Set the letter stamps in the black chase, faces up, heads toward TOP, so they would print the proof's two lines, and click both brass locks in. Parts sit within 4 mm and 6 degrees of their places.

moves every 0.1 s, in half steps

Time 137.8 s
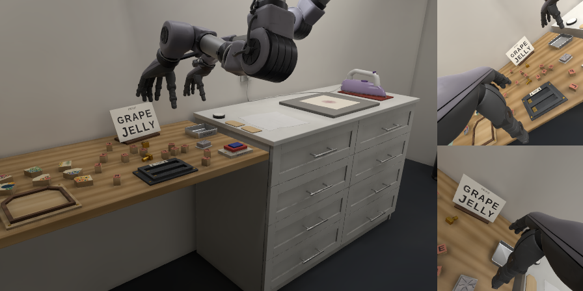C520 R479585629500600500438500578096t515488623i526605624m505606625r484606622l460602603e566512577 L460567526500600500562500422096t515512623i526395624m505394625r484394622l460398603e526523444

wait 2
Rr501490501l500498501
Rr504458494l505476507
Rr505436467l511447495
Rr504447447l512439468
Rr501475455l508459453
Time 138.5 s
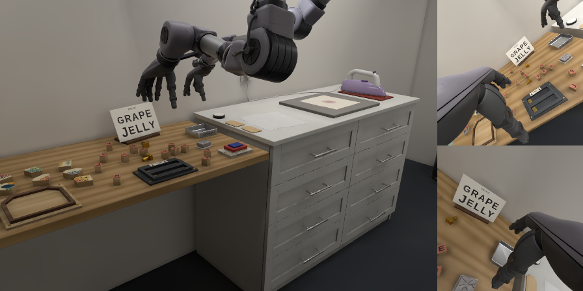C520 R479585629500600500438500578096t515488623i526605624m505606625r489544593l471551600e566512577 L460567526500600500562500422096t515512623i526395624m505394625r484394622l460398603e526523444

Rr500495477l502487464
Rr500499493l499501484
Rr500500495l500501494
Rl500500496 B500500502
B501500507
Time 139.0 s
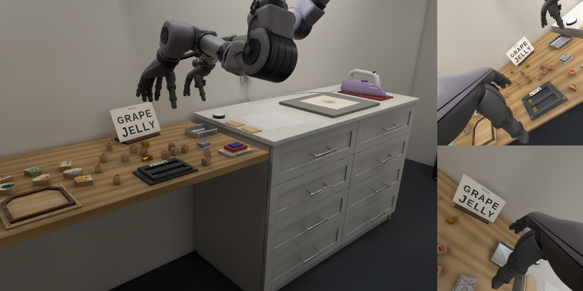C520 R479585629500600500438500578096t515488623i526605624m505606625r489540567l473538561e565512577 L460567526500600500562500422096t515512623i526395624m505394625r484394622l460398603e526523444

B501500514
B502500521
B502500527
B503500535
B503501541
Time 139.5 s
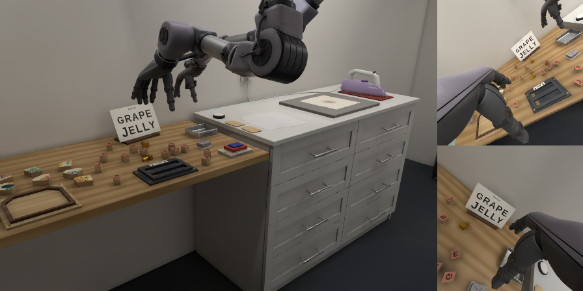C520 R468585621500600500431500573096t515488623i526605624m505606625r489540566l473537560e559512576 L458567517500600500569500427096t515512623i526395624m505394625r484394622l460398603e531523440

B504501548
B505501552
B505500558
B505500562
B505501567
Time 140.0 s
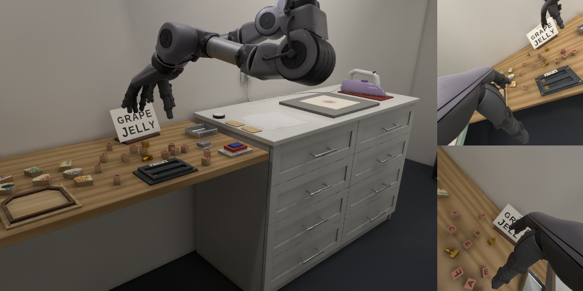C520 R448585601500600500419500559096t515488623i526605624m505606625r489540566l473537560e544512573 L457567497500600500581500441096t515512623i526395624m505394625r484394622l460398603e544523434

B506501571
B506501575
B507501580
B507501580
B507501581
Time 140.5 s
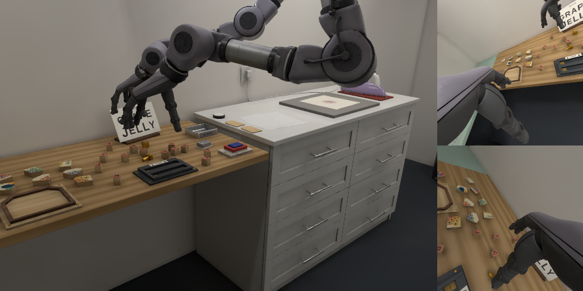C520 R423585559500600500405500532096t515488623i526605624m505606625r489540566l473537560e525512562 L464567463500600500595500468096t515512623i526395624m505394625r484394622l460398603e564523429

B507501584
B507501584
B507501585
B507501585
B507501585
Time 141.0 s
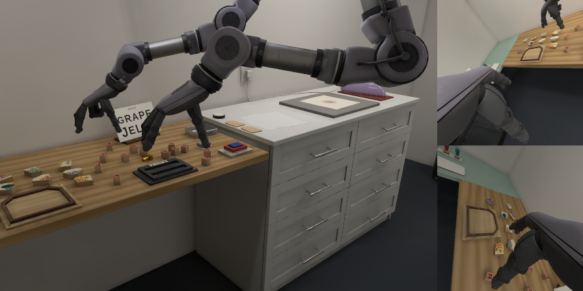C520 R412585510500600500400500500096t515488623i526605624m505606625r489540566l473537560e507512545 L481567432500600500600500500096t515512623i526395624m505394625r484394622l460398603e587523431

B507501582
B506501579
B506501578
B506501574
B506501570
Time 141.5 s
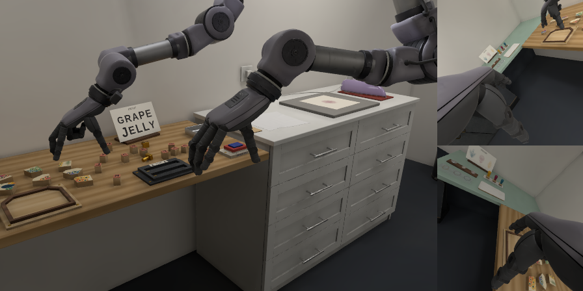C520 R417586464500600500404500471096t515488623i526605624m505606625r489540566l473537560e497512525 L506567409500600500596500529096t515512623i526395624m505394625r484394622l460398603e607523440

B506501565
B505500562
B504500556
B504500552
B504501546
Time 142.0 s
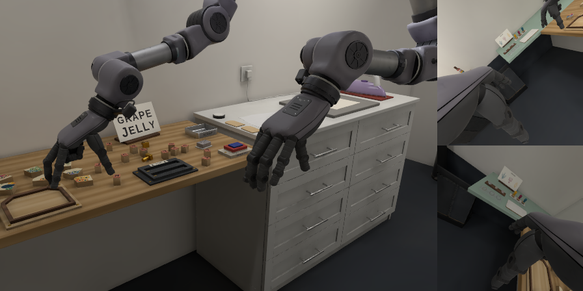C520 R429586431500600500413500450096t515488623i526605624m505606625r489540566l473537560e494512509 L528567397500600500587500550096t515512623i526395624m505394625r484394622l460398603e619523450

B504501539
B503500532
B502500526
B501500519
B501500512
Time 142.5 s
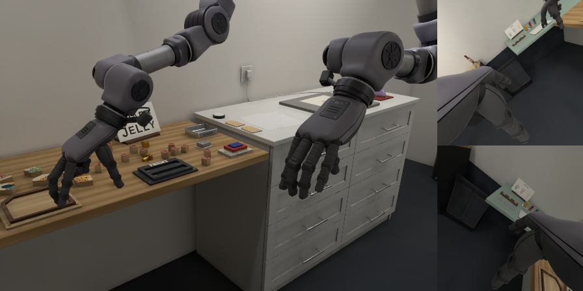C520 R438585415500600500420500440096t515488623i526605624m505606625r489540566l473537560e493512500 L540567393500600500580500560096t515512623i526395624m505394625r484394622l460398603e625523456

hold
hold
hold
hold
hold
R500506500e500506500 L500506500e500506500
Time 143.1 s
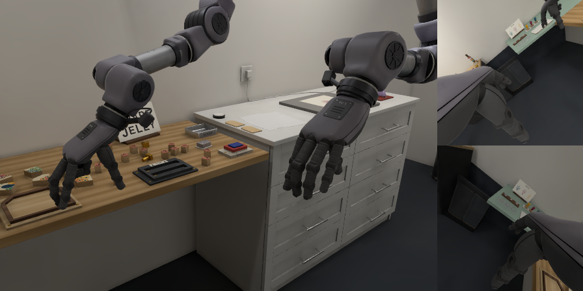C520 R439585414500600500420500440096t515488623i526605624m505606625r489540566l473537560e493512499 L541567393500600500580500560096t515512623i526395624m505394625r484394622l460398603e625523456

R500520500e500520500 L500520500e500520500
R500536500e500534500 L500536500e500534500
R500548500e497540500 L500546500e498542501
R500552500e493538498 L500552500e498544504
R500546500e496540498 L500548500e500542503
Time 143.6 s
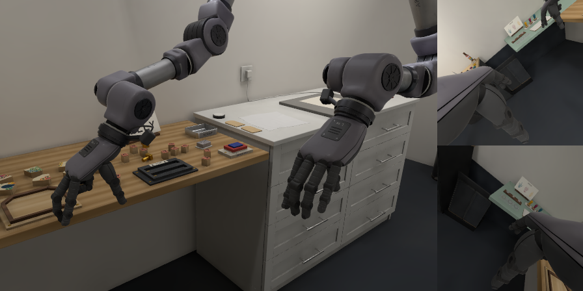C520 R439596414500600500420500440096t515488623i526605624m505606625r489540566l473537560e492520499 L541577393500600500580500560096t515512623i526395624m505394625r484394622l460398603e625532457

R500542500e499540498 L500544500e498542501
R500542500e500542500 L500540500e500542500
R500542500e500542500 L500542500e500542500
R500540500e500542500 L500540500e502542499
R500538500e500542500 L500538500e502540499
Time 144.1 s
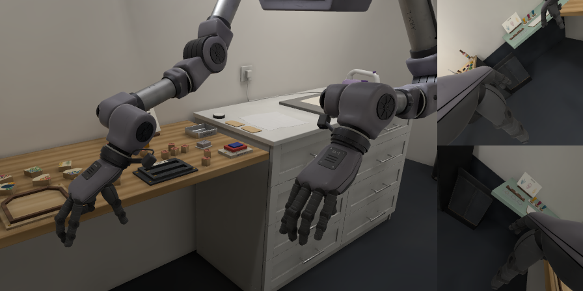C520 R439607414500600500420500440096t515488623i526605624m505606625r489540566l473537560e492531499 L541588393500600500580500560096t515512623i526395624m505394625r484394622l460398603e624543457

R500538500e501542502 L500538500e502540499
R500534500e506546501 L500534500e503540498
R500520500e507536502 L501520502e504530495
hold
L499498498
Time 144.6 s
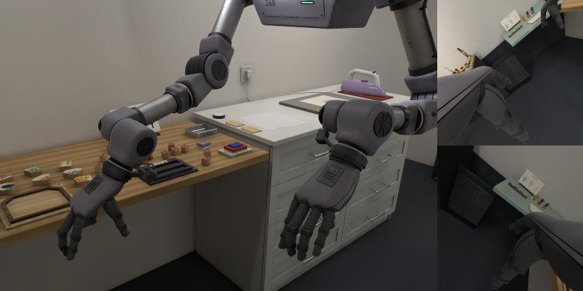C520 R439614414500600500420500440096t515488623i526605624m505606625r489540566l473537560e493540499 L541595393500600500580500560096t515512623i526395624m505394625r484394622l460398603e625552456

hold
hold
hold
R497502502
R488506511501500504500
R471514531502500513500
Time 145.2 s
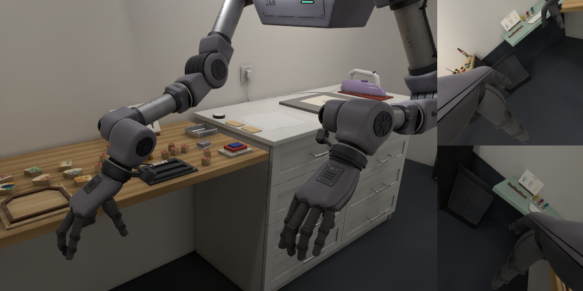C520 R437614415499600500420499440096t515488623i526605624m505606625r489540566l473537560e493540500 L541595393500600500580500560096t515512623i526395624m505394625r484394622l460398603e625551456

R451526555504500522500
R432534580506498532500
R422534600508496541500
R414534623512492551500
R415528641515484558500
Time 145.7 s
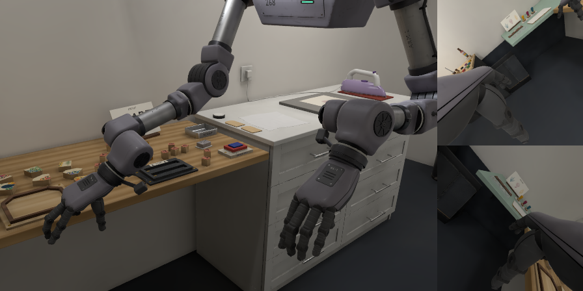C520 R418622438467594506426478436096t515488623i526605624m505606625r489540566l473537560e494549514 L541595393500600500580500560096t515512623i526395624m505394625r484394622l460398603e625551456

R423518656522474563500
R441508663527464564500
R464496660533454565500
R492488655542442564500
R524488644548430559500
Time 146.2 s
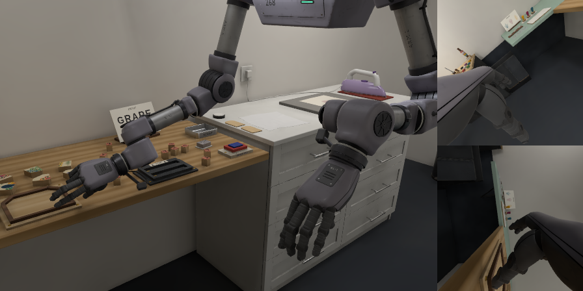C520 R403622480418557503475469408096t515488623i526605624m505606625r489540566l473537560e501559548 L541595393500600500580500560096t515512623i526395624m505394625r484394622l460398603e625551456

R555490636555418551500
R587498632562408541500
R615508629570402531500
R633516641575396522500
R638518652578398512500
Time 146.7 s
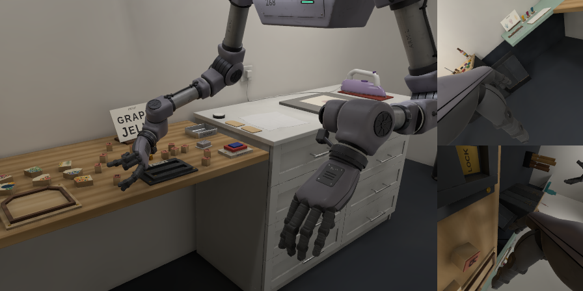C520 R428621515421540453559528424096t515488623i526605624m505606625r489540566l473537560e511550589 L541595393500600500580500560096t515512623i526395624m505394625r484394622l460398603e625551456

R639514666582400504500 L500500500
R632500676583402499500
R610482677582410494500
R587472707589412497500
R545456725590414504500i499495502
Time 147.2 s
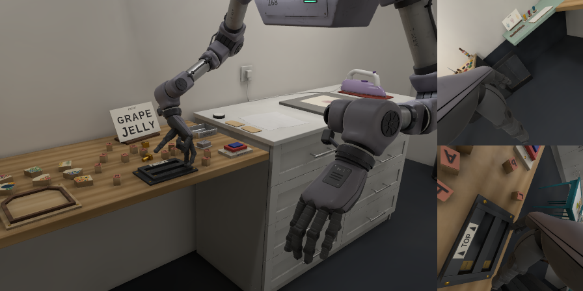C520 R464621556470581449587545521096t515488623i526603625m505606625r489540566l473537560e510525617 L542594390500600499580500560096t515512623i526395624m505394625r484394622l460398603e625551456

R472498431466528500500i500502499 B500499500
R465528317i500501500
hold
hold
hold
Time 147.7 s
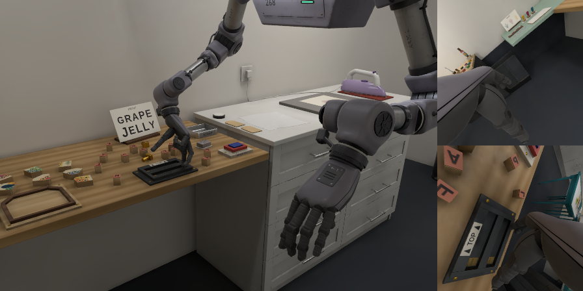C520 R460620548464573442588547504096t515488623i526605624m505606625r489540566l473537560e511529614 L541595394500600500580500560096t515512623i526395624m505394625r484394622l460398603e625551456

R504500495502512499500t500503501i499495501m500497500
R504500505503530498500t500506501i499491501m500493500
R506500518505558494500t500509501i499489501m500490500
R509500523507584490500t500511501i499490500m500489500
R512498523508602487500t500511500i499490500m500489500
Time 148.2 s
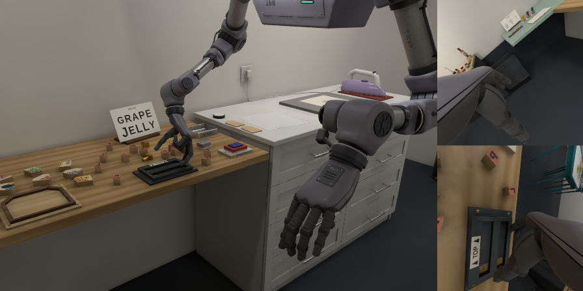C520 R461620551448577463585544471083t515497624i525594626m505597625r489540566l473537560e517527617 L541595393500600500580500560096t515512623i526395624m505394625r484394622l460398603e625551456

R510498527504610485500t500511500i499489500m500489500
R506498528501612484500t500511500i499489500m500489500
R504498529498612484500t500511500i499489500m500489500
R504498529494616485500t500511500i499489500m500489500
R501500532491616487500t500510500i500495500m500489500
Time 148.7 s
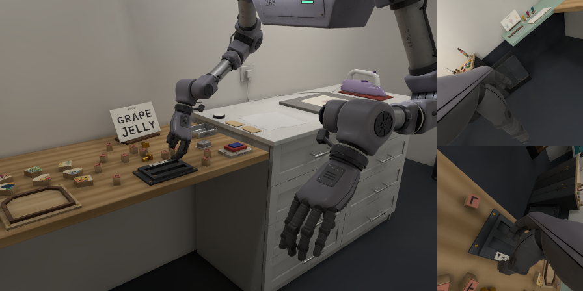C520 R463620561453586520523534409050t515513625i523577626m505580625r489540566l473537560e532527616 L541595393500600500580500560096t515512623i526395624m505394625r484394622l460398603e625551456

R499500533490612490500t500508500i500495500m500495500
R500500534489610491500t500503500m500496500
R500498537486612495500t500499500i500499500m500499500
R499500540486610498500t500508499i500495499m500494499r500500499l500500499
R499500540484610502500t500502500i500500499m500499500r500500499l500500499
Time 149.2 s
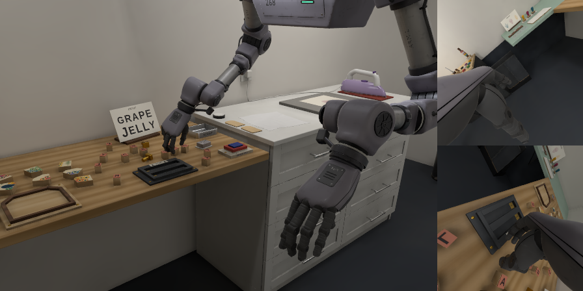C520 R465620571494592538433525430037t515520625i523572625m505572625r489540566l473537560e538528613 L541595393500600500580500560096t515512623i526395624m505394625r484394622l460398603e625551456

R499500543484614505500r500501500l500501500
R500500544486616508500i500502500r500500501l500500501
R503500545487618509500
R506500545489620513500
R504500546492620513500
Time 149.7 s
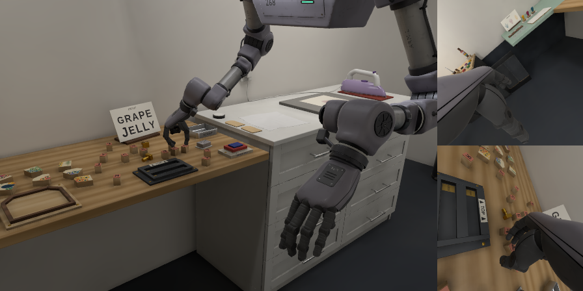C520 R466620582518597515404514524035t515522625i523572625m505572625r489540567l473537560e540530611 L541595393500600500580500560096t515512623i526395624m505394625r484394622l460398603e625551456

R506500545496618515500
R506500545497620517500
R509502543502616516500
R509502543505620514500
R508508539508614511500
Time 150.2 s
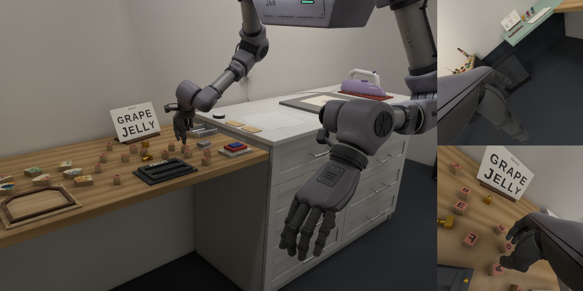C520 R468620593507600496476505597035t515522625i523572625m505572625r489540567l473537560e534535608 L541595393500600500580500560096t515512623i526395624m505394625r484394622l460398603e625551456

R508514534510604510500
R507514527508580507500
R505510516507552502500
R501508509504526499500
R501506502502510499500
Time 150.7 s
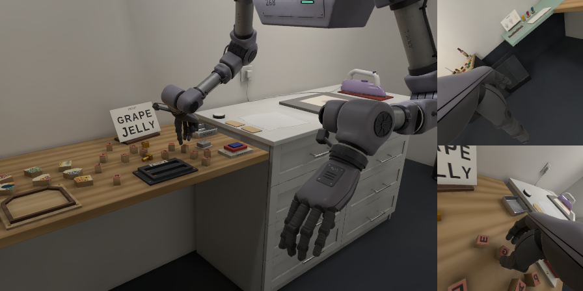C520 R469623599499600500537500593035t515522625i523572625m505572625r489540567l473537560e525537607 L541595393500600500580500560096t515512623i526395624m505394625r484394622l460398603e625551456

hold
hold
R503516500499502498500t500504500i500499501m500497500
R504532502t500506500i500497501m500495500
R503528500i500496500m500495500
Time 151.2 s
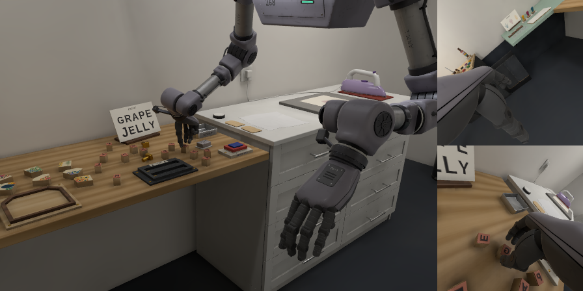C520 R470627599500600500539500592031t515525625i523571626m505570625r489540567l473537560e525539605 L541595393500600500580500560096t515512623i526395624m505394625r484394622l460398603e625551456

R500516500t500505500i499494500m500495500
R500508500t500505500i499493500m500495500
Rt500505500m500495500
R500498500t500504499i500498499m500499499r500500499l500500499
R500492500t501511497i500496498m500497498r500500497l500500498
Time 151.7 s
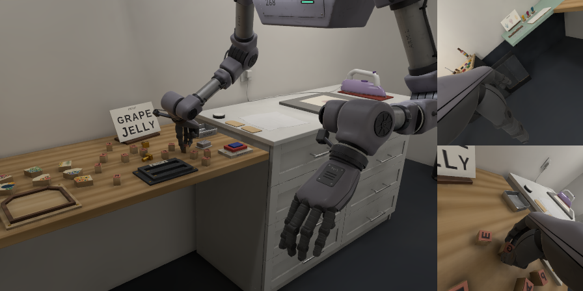C520 R470629599500600500539500592023t515527625i522566626m505565626r489540566l473537560e525541603 L541595393500600500580500560096t515512623i526395624m505394625r484394622l460398603e625551456

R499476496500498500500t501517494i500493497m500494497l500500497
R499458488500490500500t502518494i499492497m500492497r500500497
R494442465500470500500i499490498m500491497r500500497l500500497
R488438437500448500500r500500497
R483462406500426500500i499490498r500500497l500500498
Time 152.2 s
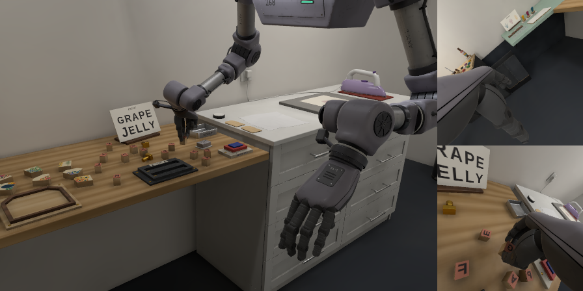C520 R468618594500600500523500597021t515530624i522566625m505565625r489540562l473537556e529539605 L541595393500600500580500560096t515512623i526395624m505394625r484394622l460398603e625551456

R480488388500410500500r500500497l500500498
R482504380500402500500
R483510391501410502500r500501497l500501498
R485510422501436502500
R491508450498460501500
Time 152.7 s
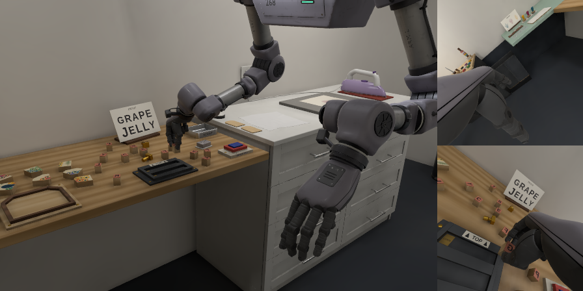C520 R464616565501600501445500584021t515530624i522566626m505565625r488541557l473538553e547549582 L541595393500600500580500560096t515512623i526395624m505394625r484394622l460398603e625551456

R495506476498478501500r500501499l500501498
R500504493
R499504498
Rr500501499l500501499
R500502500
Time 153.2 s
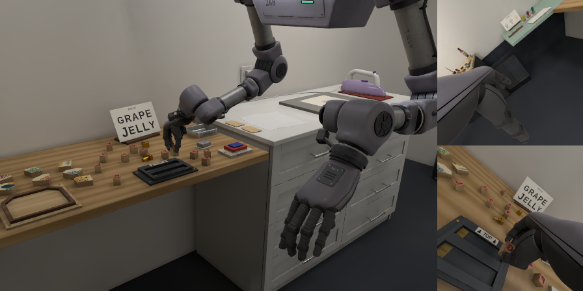C520 R463618561500600500437500578021t515530624i522566626m505565625r488542556l472540551e548549580 L541595393500600500580500560096t515512623i526395624m505394625r484394622l460398603e625551456

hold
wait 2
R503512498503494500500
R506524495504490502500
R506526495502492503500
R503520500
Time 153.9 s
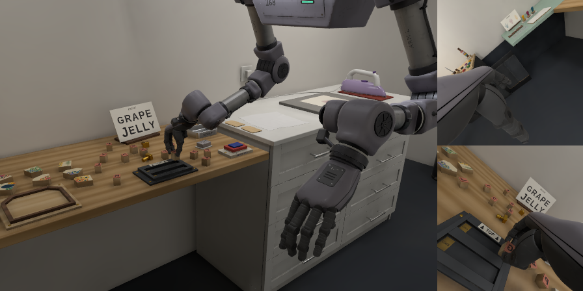C520 R464622561499600502434498575021t515530624i522566626m505565625r488543556l472540551e550549578 L541595393500600500580500560096t515512623i526395624m505394625r484394622l460398603e625551456

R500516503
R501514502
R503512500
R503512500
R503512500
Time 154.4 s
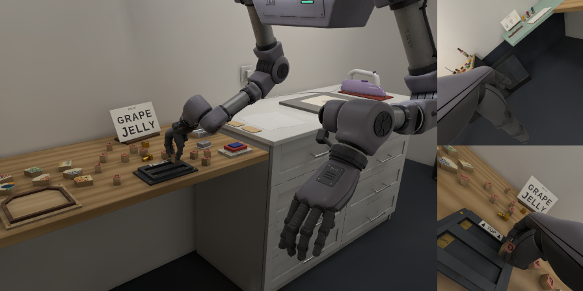C520 R464625561498600502433497575021t515530624i522566626m505565625r488543556l472540551e549549578 L541595393500600500580500560096t515512623i526395624m505394625r484394622l460398603e625551456

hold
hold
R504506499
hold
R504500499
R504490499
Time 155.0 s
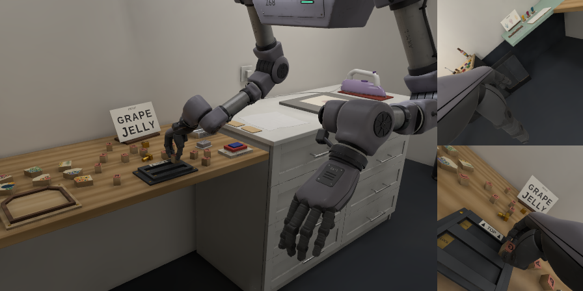C520 R464625561498600502433497575021t515530624i522566626m505566625r488543556l472540551e549549578 L541595393500600500580500560096t515512623i526395624m505394625r484394622l460398603e625551456

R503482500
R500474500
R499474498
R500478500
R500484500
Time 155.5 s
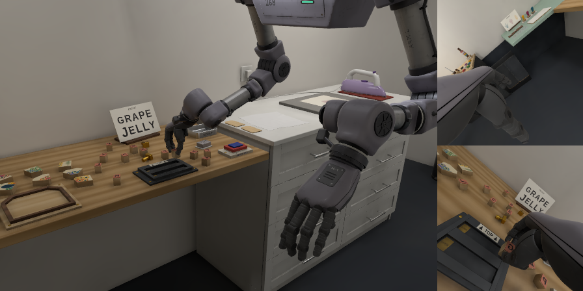C520 R464619561498600502434498575021t515530624i522566626m505565625r488543556l472540551e551548579 L541595393500600500580500560096t515512623i526395624m505394625r484394622l460398603e625551456

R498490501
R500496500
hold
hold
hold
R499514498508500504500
